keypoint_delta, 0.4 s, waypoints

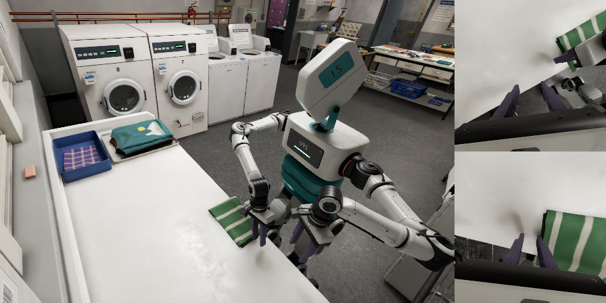R 182 854 602, 12 98 -16, -57 20 80, 34. L 289 733 483, -12 99 3, -26 -6 96, 59. Base. Camera 1731, 3 57 82, 100 -6 0

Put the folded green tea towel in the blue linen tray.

R499496501501499499501500499 B500500500
